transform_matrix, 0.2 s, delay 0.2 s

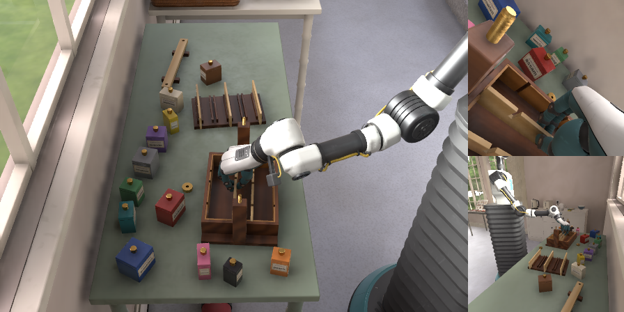R 581 -331 70, -5 -17 -98, 87 -49 4, 1, tips 15 38 124, 24 53 126, 6 54 125, -10 43 56, -22 42 51. Base. Camera 954 463 1030, -30 -65 -70, -91 42 0
matrix: 0.490 0.870 -0.048 0.581 0.854 -0.490 -0.172 -0.331 -0.173 0.043 -0.984 0.070; gripper: 0.001; thumb: 0.015 0.038 0.124; index: 0.024 0.053 0.126; middle: 0.006 0.054 0.125; ring: -0.010 0.043 0.056; little: -0.022 0.042 0.051
base: 0.000 0.000 0.000

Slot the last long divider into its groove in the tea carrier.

matrix: 0.489 0.871 -0.048 0.581 0.855 -0.489 -0.170 -0.330 -0.172 0.042 -0.984 0.053; gripper: 0.000; thumb: 0.017 0.055 0.117; index: 0.021 0.043 0.122; middle: 0.006 0.047 0.121; ring: -0.010 0.042 0.057
base: 0.000 0.000 0.001
